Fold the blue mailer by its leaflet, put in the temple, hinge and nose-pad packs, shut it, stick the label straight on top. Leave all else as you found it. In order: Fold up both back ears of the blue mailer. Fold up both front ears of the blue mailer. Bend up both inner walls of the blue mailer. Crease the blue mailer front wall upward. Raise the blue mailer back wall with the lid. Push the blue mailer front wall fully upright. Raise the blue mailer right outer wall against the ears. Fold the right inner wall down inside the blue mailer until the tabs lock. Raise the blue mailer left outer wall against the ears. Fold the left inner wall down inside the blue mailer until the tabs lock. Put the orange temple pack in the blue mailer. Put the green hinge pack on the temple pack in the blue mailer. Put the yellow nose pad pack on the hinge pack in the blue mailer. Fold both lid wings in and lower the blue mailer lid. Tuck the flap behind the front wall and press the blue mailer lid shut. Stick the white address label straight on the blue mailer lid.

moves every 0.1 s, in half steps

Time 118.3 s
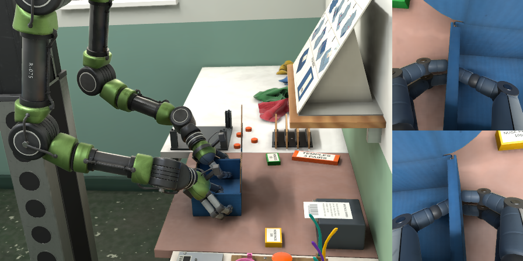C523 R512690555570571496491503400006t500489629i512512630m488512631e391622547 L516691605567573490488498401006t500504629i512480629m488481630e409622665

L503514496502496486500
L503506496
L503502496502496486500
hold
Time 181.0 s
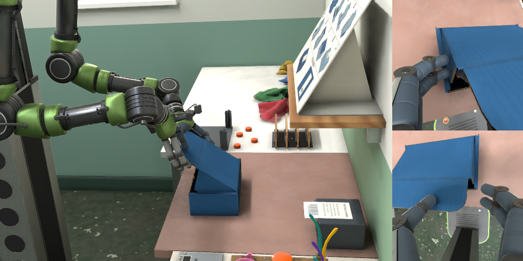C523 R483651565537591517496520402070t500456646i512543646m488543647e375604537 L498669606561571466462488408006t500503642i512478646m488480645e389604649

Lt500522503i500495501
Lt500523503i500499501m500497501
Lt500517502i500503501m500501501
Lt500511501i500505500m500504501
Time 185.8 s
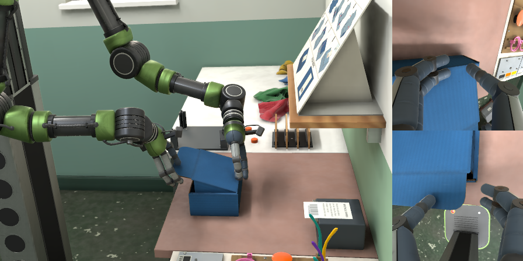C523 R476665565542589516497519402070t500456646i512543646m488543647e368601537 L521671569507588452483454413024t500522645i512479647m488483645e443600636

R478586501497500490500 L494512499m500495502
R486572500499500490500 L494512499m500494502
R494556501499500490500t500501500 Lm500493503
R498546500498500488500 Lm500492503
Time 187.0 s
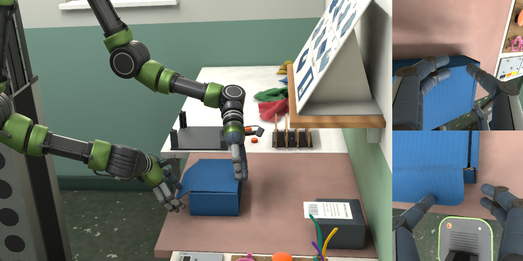C523 R476683565555582514499517402071t500455645i512543646m488543647e368602536 L521671569507588452483454413024t500522645i512479647m488482645e443600636

R484504502485508520500 Lm500485505
R481504504487508524500 Lm500484505
R481508504490508529500
R484512502495504534500 Lm500483505
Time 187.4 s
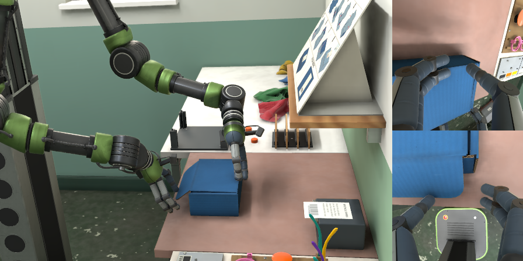C523 R472684566544590507494511401070t500456645i512543646m488543647e368602533 L521671569507588452484454413024t500522645i512479647m488482646e443600636

R490516501499502534500t500502501
R496514499502500531500 Lm500482505
R502508500501502520500 Lm500481504
hold
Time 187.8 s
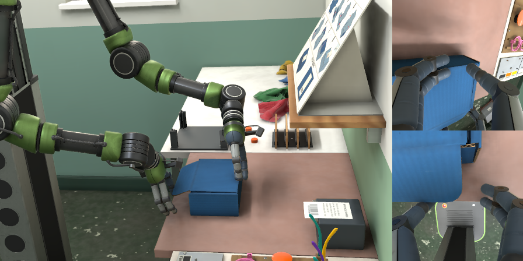C523 R471687566530595507492510401069t500457646i512543646m488543647e373603534 L521671569507588452484454413025t500522645i512479647m488482646e443600636

Lm500480505
hold
Lm500479505
R502500498500500500500
Rt500500499 Lm500478504
Rt500499499
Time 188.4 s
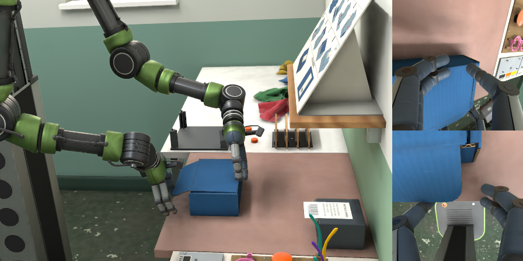C523 R471687566529595507492510401069t500457646i512543646m488543647e374603534 L521671569507588452484454413025t500522645i512479647m488481646e443600636

Lm500477504
R500496502500502500500
R495490503500506500500 Lm500476504
R497484504
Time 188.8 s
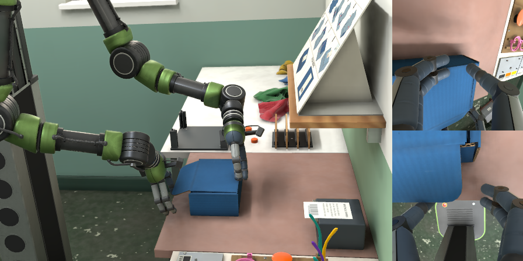C523 R471686566529595507491510401070t500456645i512543646m488543647e374603534 L521671569507588452484454413025t500522645i512479647m488481646e443600636

R508480501500506500500 Lm500476504
R516476498t500499501 Lm500475504
R521468497
R525462497
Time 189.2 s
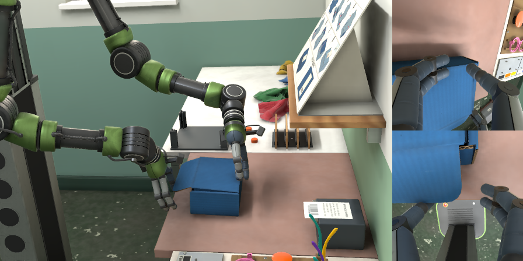C523 R472682565529596507490510401070t500456646i512543646m488543647e373603534 L522671569508587452483454413025t500522645i512479647m488480646e444600636

R529460498 Lm500475504
R533464496
R537468495
R541474496 L487518504m500474504
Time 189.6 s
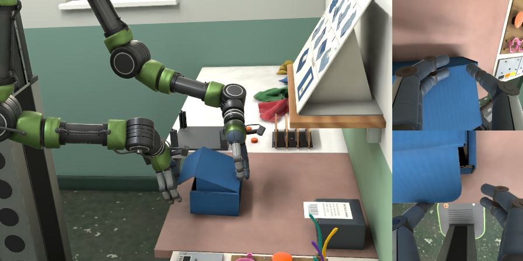C523 R476677565529595507490510401070t500456646i512543646m488543647e375604535 L522670569508587452483454413025t500522645i512479647m488480646e444600636

R543478496
R545482494
R545488494 Lm500473505
R545494494t500500499
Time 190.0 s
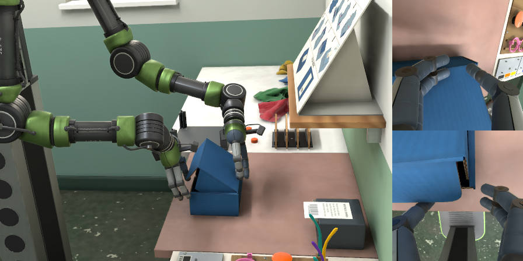C523 R483674564529595507489510401070t500456646i512543646m488543647e380605536 L522670569508587452483454413025t500522645i512479647m488480646e444600636

R541500494 Lm500472505
R535506495
R523516497t500499500 Lm500471504
R514524498
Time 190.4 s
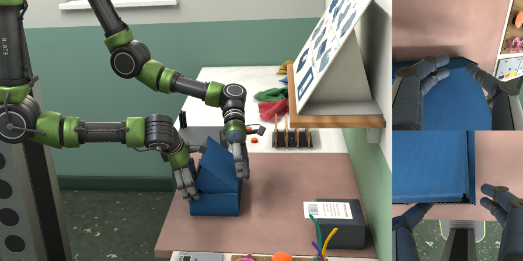C523 R488676563529595507489510401070t500456645i512543646m488543647e385606536 L522670569508587452483454413025t500522645i512479647m488480646e444600636

R506530499
R504530501 Lm500471504
R504526501 Lm500470504
R502518500
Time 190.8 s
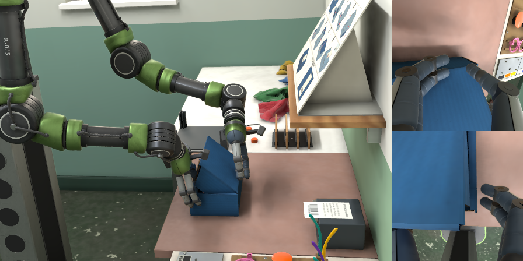C523 R489680563529595507489510401070t500455645i512543646m488543647e387606536 L522670569508587452483454413025t500522645i512479647m488480646e444600636

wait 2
Lm500469504
Rt500501501
hold
L487512504
Rt500502500 L482484512503500505500
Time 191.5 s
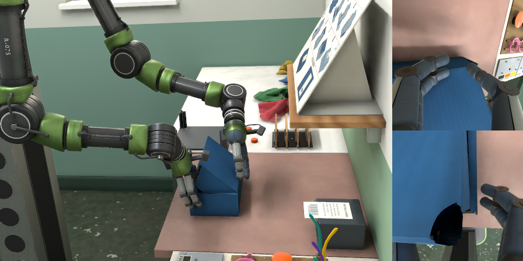C523 R489681563529595507489511401071t500455646i512543646m488543647e388606537 L522670569508587452483454413026t500522645i512479647m488480646e444600636

L475450521507502509500m500469504
L464426540512502514500
L454418552516504518500m500481500
L440430556516502518500m500495499
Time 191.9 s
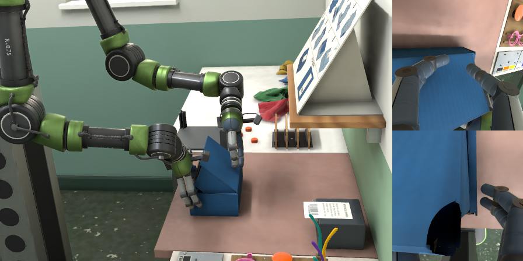C523 R489681563529595507489510401070t500456646i512543646m488543647e388606537 L517661573502590457485457411039t500522645i512479647m488452651e438603639

L429450549514502516500m500520498
R498502500t500501500 L431486535511502510500m500526497
L441514518m500523497
L456532508
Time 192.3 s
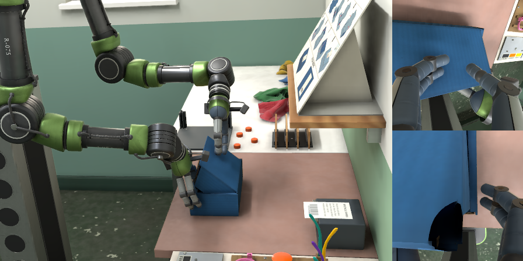C523 R489681563529595507489510401069t500456646i512543646m488543647e388606537 L507656580496593463487463408029t500522645i512479647m488474648e429605642

L465536505m500506499
Rt500499500 L473534502m500503499
L478528501m500502500
L484522500
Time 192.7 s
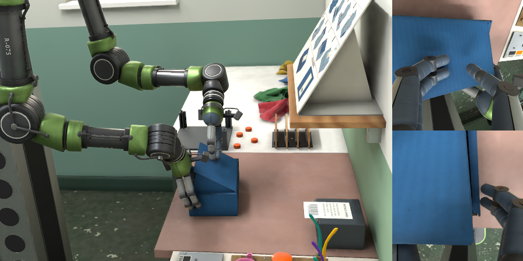C523 R489682563529596506489510401069t500457646i512543646m488543647e388606537 L503661581495593463486463408025t500522645i512479647m488481646e426605643

R502494500t500498500 L488516500
R500484500 Lm500499501
R496472501 Lm500498501
R492460501 L496506499m500497502
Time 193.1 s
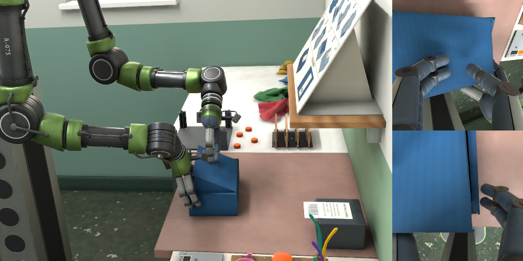C523 R488680563529596506489510401070t500456646i512543646m488543647e387606536 L502662581495593463486463408024t500522645i512479647m488482645e425606643

R488452502 L494506499m500496502
R477454505
R465460507t500499499 L496506499m500495502
R455464508 L496506499m500495502
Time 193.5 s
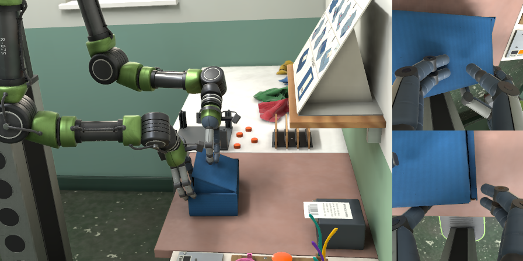C523 R485673564529596506489510401070t500456646i512543646m488543647e382605536 L501663581495593463486463408025t500522645i512479647m488482646e425606643

R453466508 L496506499m500494502
R465474505 L496506499
Rt500501500 Lm500494502
Rt500501501 Lm500493502
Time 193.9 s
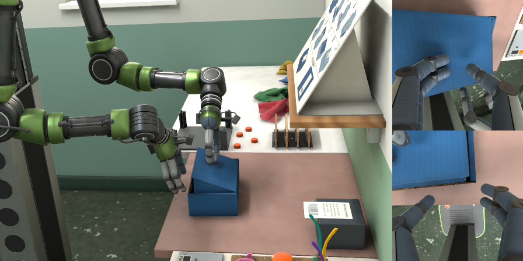C523 R479669565529595506489510401071t500455645i512543646m488543647e376604535 L501663581495593463486463408025t500522645i512479647m488481646e425606643

hold
Lm500493502
Lm500492502
R492490485500498500500 L496506501500496500500
R484470455500494500500 L494510501500492500500m500492502
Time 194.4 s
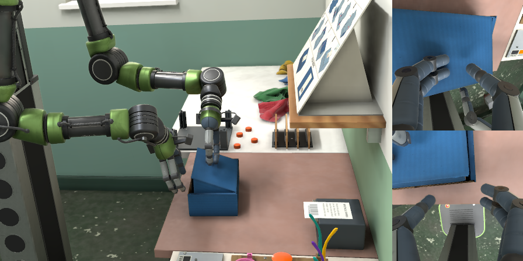C523 R479669564529596506489510401070t500456646i512543646m488543647e375604535 L501663581495593463487463408025t500522645i512479647m488481646e425606643

R482456423 L492516501500492500500m500491502
R486452399500498500500 L490518501498494500500
R491456386500502500500 L490520501
R496460380500504502500 L490524503
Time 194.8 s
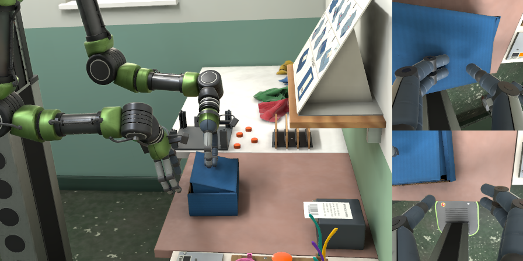C523 R476661550529595508491511401070t500456646i512543646m488543647e374603541 L500666581496593463490462408026t500522645i512479647m488478647e423606643

R500468399498504502500 L490526503
R499480435 L490528503
L490528503
L490526503m500494502
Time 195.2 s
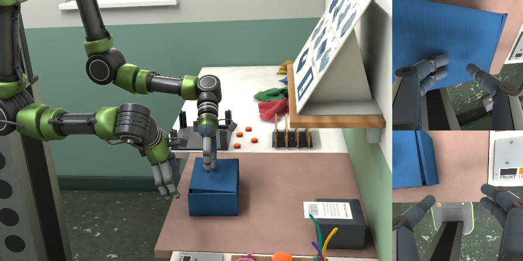C523 R477657536529596507489510401070t500456646i512543646m488543647e378604545 L499669581496593463490462408027t500522645i512479647m488478647e422606643

L492524501
L494518501m500495502
L496514499
L496510499
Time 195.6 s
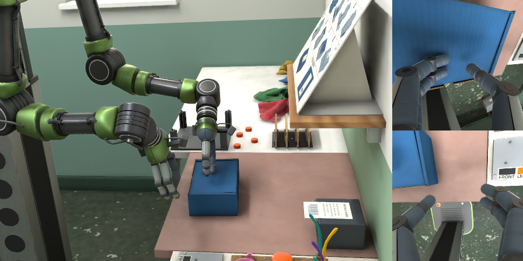C523 R476657536528596506489510401070t500456646i512543646m488543647e378604545 L498672581496593463490462408027t500522645i512479646m488478647e422606643

L496500499m500496501
L496484499
L499464510
L504442529m500499501
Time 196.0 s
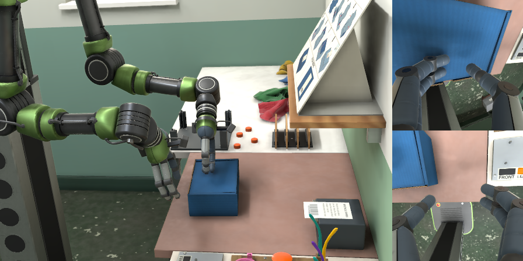C523 R477657536528596506489510401070t500456646i512543646m488543647e378604545 L498669582496593463490462408028t500522645i512479646m488475648e421606644

L509438556m500503499
L511450580m500504499
L513464597m500504499
L516472605
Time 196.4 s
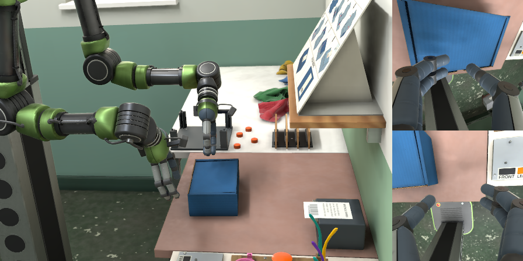C523 R476657536528596506489510401070t500456646i512543646m488543647e378604545 L500661595496592462490462408026t500522645i512479646m488478647e419606646

L516474607
L515474609
L512478590502500500500
L506486557
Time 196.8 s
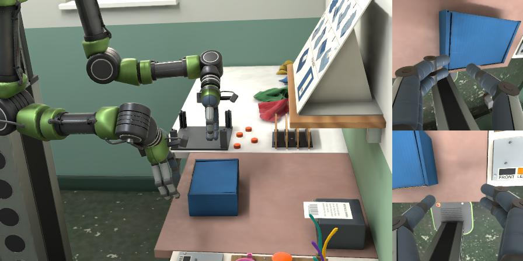C523 R477657536528596506489510401070t500456646i512543646m488543647e378604545 L503657612496592462491462408026t500522645i512479646m488479647e420606647

hold
hold
hold
hold
hold
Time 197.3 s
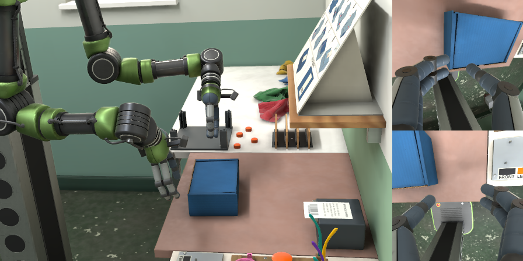C523 R476657536528596506489510401070t500456646i512543646m488543647e378604545 L503657613496593463491463408026t500522645i512479646m488479647e421606647

R518504500489492494500t500504500i500496500m500496500 L511508479508500497500
R538508501475482489500t500512500i500488500m500488500 L524516457515500494500
R555512499468474484500i500488501m500488500 L534524440521500493500
R561514498464472481500t500512500i500488501m500488500 L537524438521500491500
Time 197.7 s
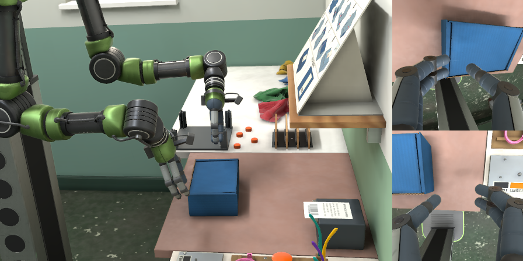C523 R483659536534594497499497400050t500466646i512533647m488533647e380605543 L507660607498596471490471405026t500522645i512479646m488479647e423606646

R563514497464472481500t500513500i500488500m500488500 L524518455
R565514497464472481500t500513500i500487500m500488500
R565514495464472481500t500512500i500487500m500488500 L501500494502498498500
R567516495464472481500t500508497i500493498m500494498
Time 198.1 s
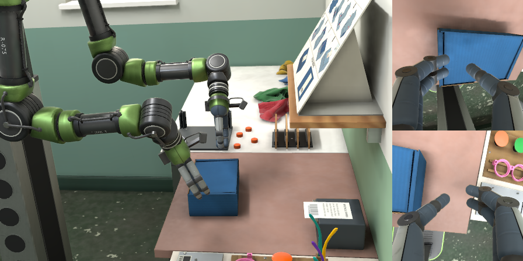C523 R494661535546588485514476404022t500481646i512519647m488520647e385606540 L510661603501597476489476404026t500522645i512479646m488479647e426606645

R570516493464472481500t500504500i500497500m500497500 L498498502
R574518492464472481500t500506498i500495499m500496499
R574518490464470481500t500512496i500490497m500490497
R576518490465470479500t500501500i500499500m500499500
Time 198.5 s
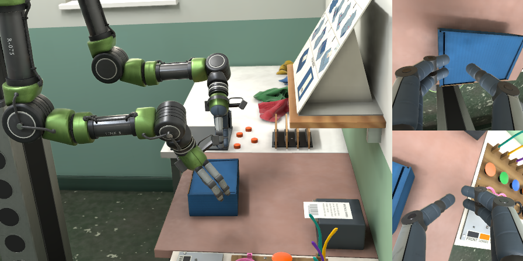C523 R507665533558578476525455414005t500490643i512512645m488513645e392607538 L510661603501597476490476403026t500522645i512479646m488479647e426606645

R576518490465470479500t500495502m500501501
R576520490464472481500
R576520490464472481500
R574520490464472481500
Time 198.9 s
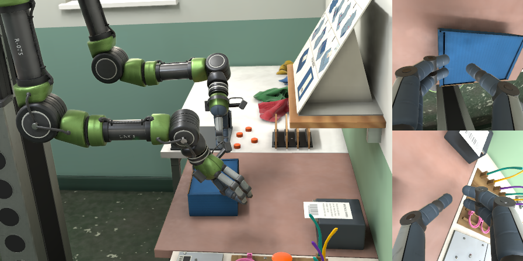C523 R521668531571565472532435431016t500483646i512516646m488516646e401607537 L510661603501597476490476403026t500522645i512479646m488479647e426606645

R572520490464472481500
R570518491464472481500
R568518491464472481500
R564518493464472481500
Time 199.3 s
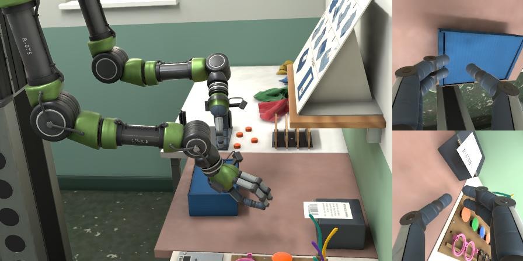C523 R533671530582551472533419451016t500483646i512516646m488516646e409606537 L510661603501597476490476403026t500522645i512479646m488479647e426606645

R560516492465472479500
R557514494465472479500
R551514495464472481500
R547512496462472481500
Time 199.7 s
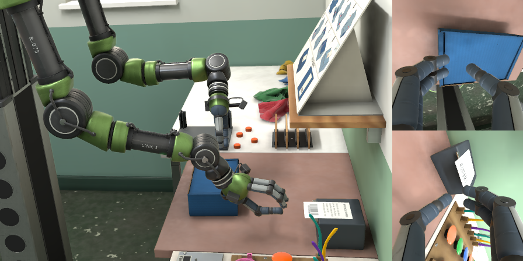C523 R543673529591535477529408475016t500483646i512516646m488516646e417605537 L510661603501597476490476404026t500522645i512479646m488479647e426606645

R543512498462472481500
R539510497466474483500
R526506500475482489500
R512502500487490494500
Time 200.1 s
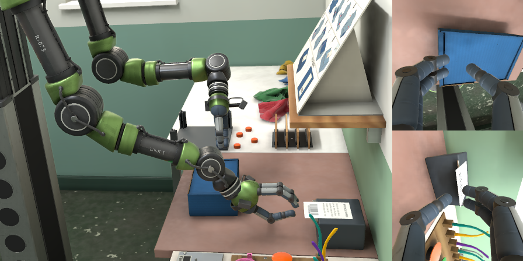C523 R550675529596523485523403496016t500483646i512516646m488516646e424604537 L510661603501597476490476404026t500522645i512479646m488479647e426606645

hold
hold
hold
R515500496
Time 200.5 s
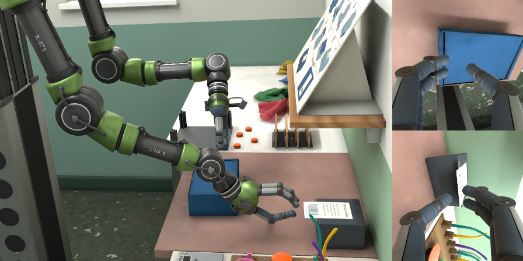C523 R550675529596523485522403497016t500483646i512516646m488516646e424603537 L510661603501597476490476404026t500522645i512479646m488479647e425606645

R531502492
R540502491
R535504495
R525502497
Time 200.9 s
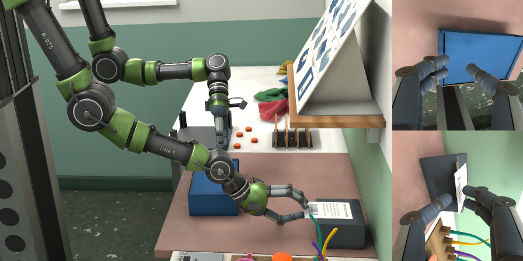C523 R556676528596522485522403497016t500483646i512516646m488516646e431601537 L510661603501597476490476404026t500522645i512479646m488479647e426606645

R516500498
hold
hold
R498498500
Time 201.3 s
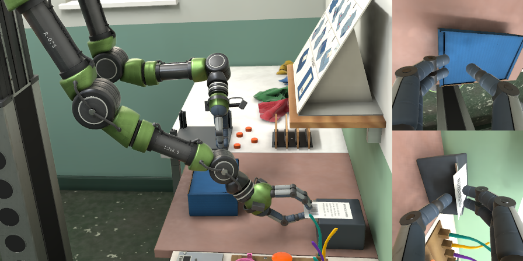C523 R558676527596523485522403497016t500483646i512516646m488516646e435600537 L510661603501597476490476404026t500522645i512479646m488479647e425606645

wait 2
Rt500505500i500496500m500495500
R498498500
Rt500505500i500495500
Rt500505500i500495500m500495500
